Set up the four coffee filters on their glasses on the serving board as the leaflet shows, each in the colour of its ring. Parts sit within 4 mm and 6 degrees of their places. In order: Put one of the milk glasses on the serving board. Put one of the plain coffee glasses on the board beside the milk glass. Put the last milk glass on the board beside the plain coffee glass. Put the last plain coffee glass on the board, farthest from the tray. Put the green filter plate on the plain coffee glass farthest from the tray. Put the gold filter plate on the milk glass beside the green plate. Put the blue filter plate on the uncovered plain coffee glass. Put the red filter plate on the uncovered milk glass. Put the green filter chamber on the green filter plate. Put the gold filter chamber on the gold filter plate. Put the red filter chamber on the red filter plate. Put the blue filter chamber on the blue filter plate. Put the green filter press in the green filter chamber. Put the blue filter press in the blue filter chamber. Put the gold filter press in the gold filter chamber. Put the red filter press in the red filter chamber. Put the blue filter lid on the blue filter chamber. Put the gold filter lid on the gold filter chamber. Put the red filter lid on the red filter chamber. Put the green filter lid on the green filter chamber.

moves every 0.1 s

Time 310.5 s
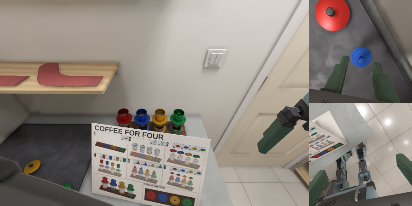C540 R564553277500600501592500461110e630521244 L308640315488598488430500571038e360552268 E515540

hold
L500501501
L499505502
L499514503
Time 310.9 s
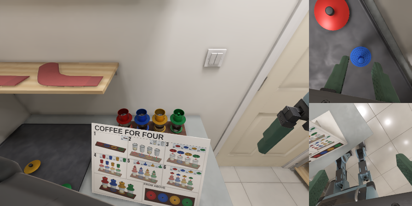C540 R564553277500600501592500461110e630521244 L308641315488599488430500571038e360553269 E515540

L498520503
L499521502
L500515501
L500507500
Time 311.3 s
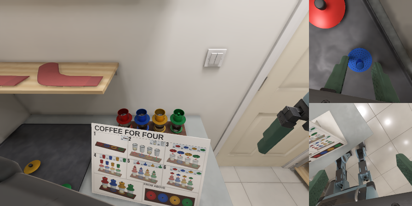C540 R564553277500600501592500461110e631521244 L308649316488598487430500571038e364559275 E515540

hold
hold
L500500500500500500462
hold
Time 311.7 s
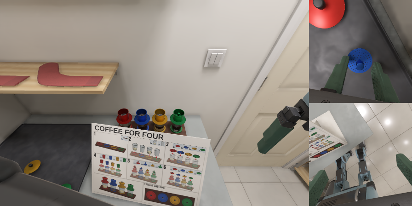C540 R564553277500600501592500461110e630521244 L308650316488598488429500571030e364559276 E515540

hold
hold
hold
hold
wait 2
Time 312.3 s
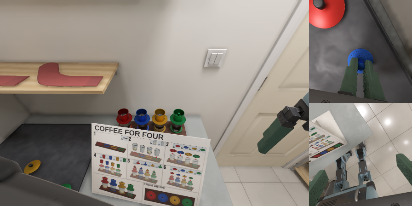C540 R564553277500600501592500461110e630521244 L308650316488598488429500571011e364559276 E515540

L501493500
L504487500
L516486503500501500500
L529487507500502500500
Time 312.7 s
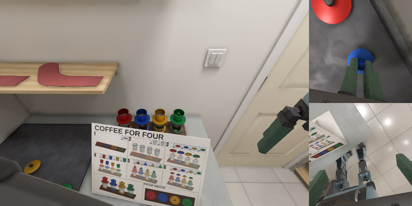C540 R564553277500600501592500461110e631521244 L311645316488598488430500571011e361554271 E515540

L538487510500502500500
L540488509500502500500
L533491506499502500500
L523494503499502499500
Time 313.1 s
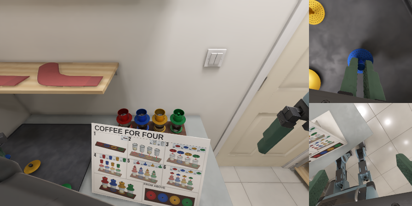C540 R564553277500600501592500461110e630521244 L327640320486598488432500574011e358549262 E515540

L511497501500501499500
L504499500
hold
hold
hold
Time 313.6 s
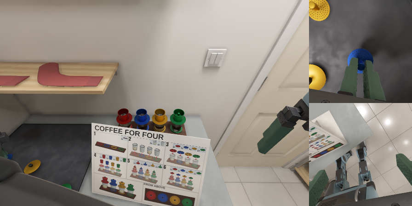C540 R564553277500600501592500461110e630521244 L330639320487598488433500574011e358549261 E515540

B500497498
B499493495
B498488492
B497483489
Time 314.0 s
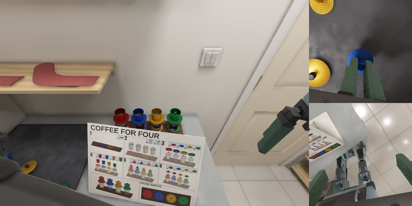C540 R564553277500600501592500461110e630521245 L330640320487598488433500574011e357549261 E515540

B496478486
B495475483
B494471480
B494468478
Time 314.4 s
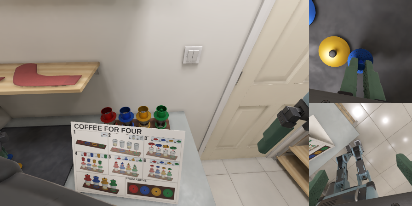C540 R564553277500600501592500461110e631521244 L330640320487598488433500574011e358549261 E515540

B494467477
B493465477
B493464476
B493464476
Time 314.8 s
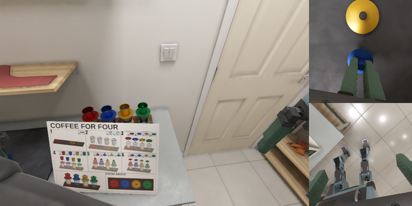C540 R564553277500600501592500461110e631521244 L330639320487598488433500574011e358549261 E515540

B493465476
B494467477
B494469478
B495471480
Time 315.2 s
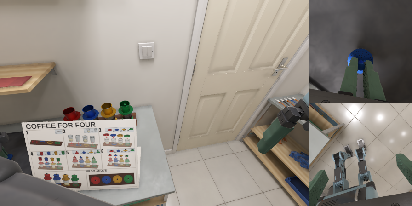C540 R564553277500600501592500461110e630521244 L330639320487598488433500574011e357549261 E515540

B495474483
B496478486
B497483488
B498487491
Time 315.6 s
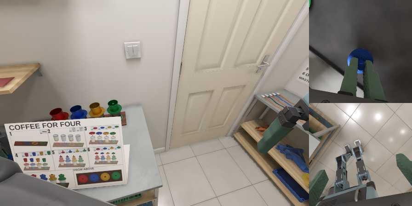C540 R564553277500600501592500461110e630521245 L330639320487598488433500574011e357549262 E515540

B499492495
hold
hold
hold
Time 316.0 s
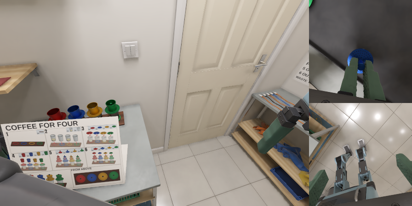C540 R564553277500600501592500461110e631521244 L330639320487598488433500574011e358549261 E515540

L502497490500503500500
L505492480500506500500
L509480473500510500500
L514469472500513500500
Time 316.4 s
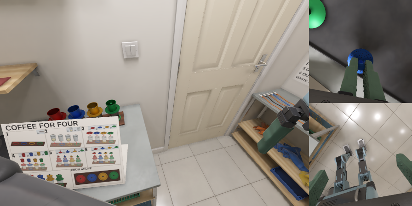C540 R564553277500600501592500461110e630521244 L333633311486598490442500582011e355546251 E515540

L516460479500513500500
L518455487500513500500e499491467
L520453494499512499500e500496476
L522453498499511499500
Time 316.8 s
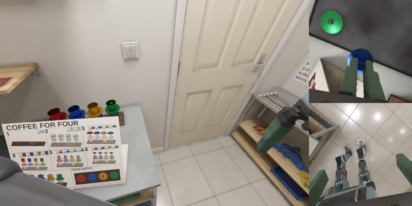C540 R564553277500600501592500461110e630521245 L341613307484599493459500591011e355541236 E515540

L525455500499510500500
L527456502500510500500
L530457504500510499500
L532458506499510499500e500501507
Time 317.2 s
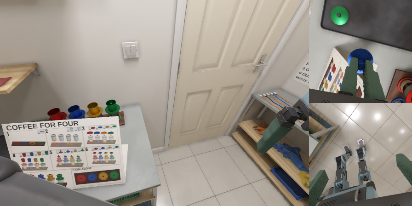C540 R564553277500600501592500461110e630521244 L354594308483598496474499597011e355539232 E515540

L533461511499511500500e499505515
L534466517500511500500
L535472526500511499500
L534481534499510499500
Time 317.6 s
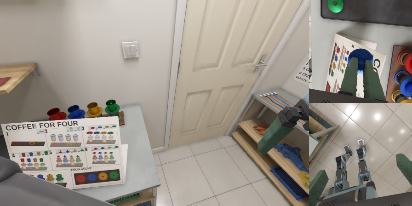C540 R564553277500600501592500461110e630521244 L367580315483598499488499599011e355540242 E515540

L531491540499507500500
L528499544500504500500
L525506545501500500500
L523512545501497500500
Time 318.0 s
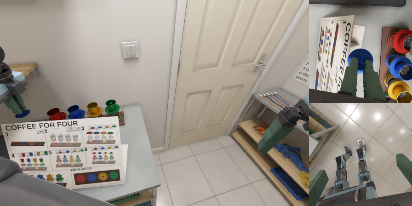C540 R564553277500600501592500461110e630521244 L379579333483599499495500600011e359544265 E515540

L522517544500494500500
L521520543500492500500
L518523543501490500500e522509538
L516526542501488500500e524507536
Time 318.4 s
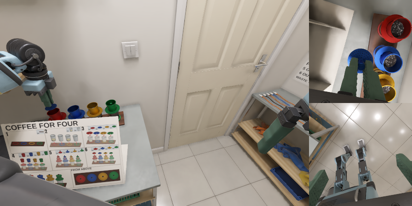C540 R564553277500600501592500461110e630521244 L389589355484599496481501598011e368549284 E515540

L511528541501487500500
L506531541501485501500
L498533538501484501500
L491533533501485500500
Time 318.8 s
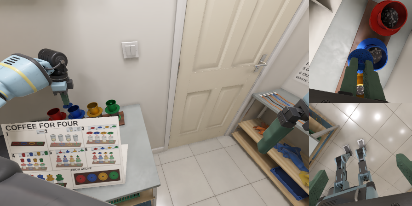C540 R564553277500600501592500461110e630521244 L392601370484598493462501592011e381554299 E515540

L489527525501488500500
L492519517501492501500
L495509508501496501500
hold
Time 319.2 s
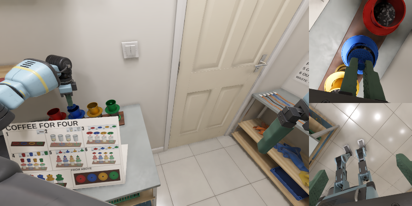C540 R564553277500600501592500461110e630521244 L388610378485598491450500587011e388557306 E515540

L499500500500499500500
hold
hold
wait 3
L500499500
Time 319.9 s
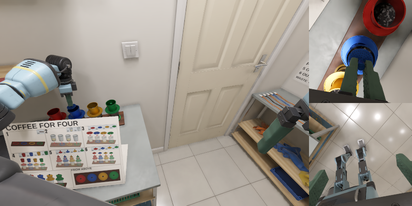C540 R564553277500600501592500461110e630521244 L388610378485598491449500586011e389557306 E515540

hold
hold
hold
L501505502
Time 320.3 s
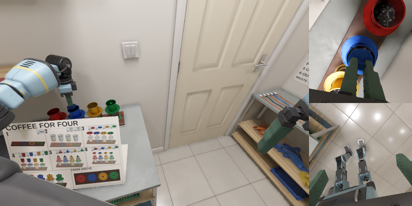C540 R564553277500600501592500461110e630521244 L388610378485598491449500586011e389557306 E515540

L501510504
L501511503
L500510501
L500511500
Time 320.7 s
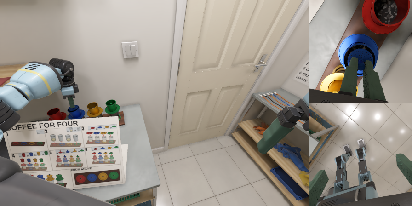C540 R564553277500600501592500461110e630521244 L389615379485598491449500586011e390558307 E515540

L500514500
L501515500
L500514500
L500512500
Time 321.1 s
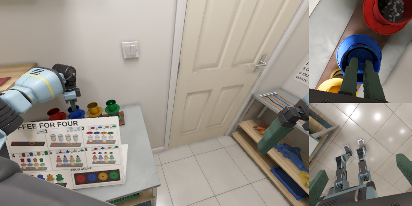C540 R564553277500600501592500461110e630521244 L389620379485598491449500586011e391561307 E515540

L500509500
hold
hold
L500500500
hold
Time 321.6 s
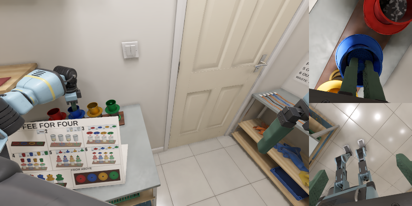C540 R564553277500600501592500461110e630521244 L389623379485598491449500586011e392562307 E515540

L500500500500500500510
L500500500500500500508
hold
hold
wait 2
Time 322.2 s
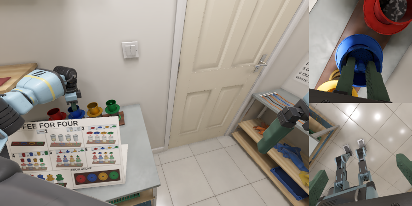C540 R564553277500600501592500461110e630521244 L389623379485598491449500586019e392562307 E515540

L500492500
L500483499
L502472497501503500500
L506464493501505499519
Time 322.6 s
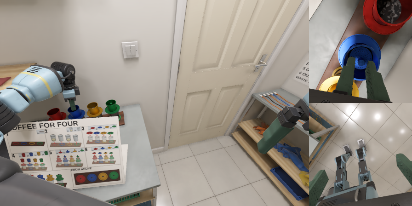C540 R564553277500600501592500461110e630521244 L389616378485599492451500587019e389559306 E515540

L511461485501507497500
L514462477502508496500
L514465469502507494500
L513469464502506493500
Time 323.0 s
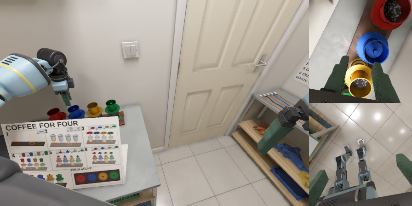C540 R564553277500600501592500461110e630521244 L394601371489599496460499591038e378554297 E515540

L510472460502505493500
L507475458502505494500
L504478456501505495500
L502481454500505496500
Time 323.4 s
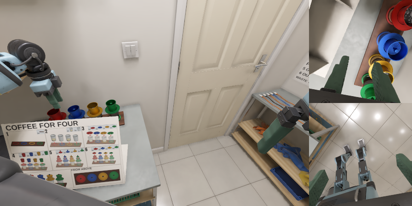C540 R564553277500600501592500461110e630521244 L398587351498600501468499595038e366550282 E515540

L499485452499505499500
L497489451498505503500
L496494451497505507500
L496498453496504510500
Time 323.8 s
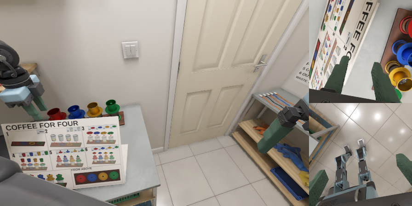C540 R564553277500600501592500461110e631521244 L397582332496600500475499597038e359544266 E515540

L497499464497503509500
L498499476498502507500
L498500488
L499500496
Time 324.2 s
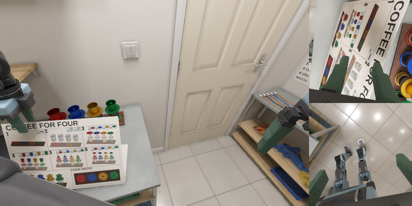C540 R564553277500600501592500461110e630521244 L396582318483599498479499598038e357542260 E515540

L500500500499500500500
hold
hold
hold
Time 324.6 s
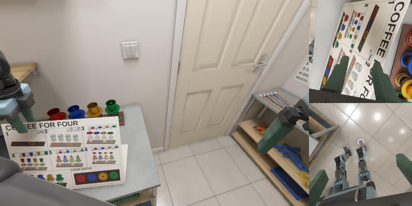C540 R564553277500600501592500461110e630521244 L396582317483598497479500598038e357542260 E515540

B502503507
B505508521
B508514536
B510520548
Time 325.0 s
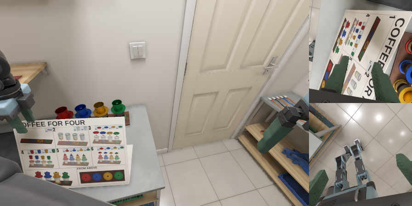C540 R564553277500600501592501461110e630521245 L396581318483598497479500598038e357542261 E515540

B512524558
B513527566
B514529570
B515529571
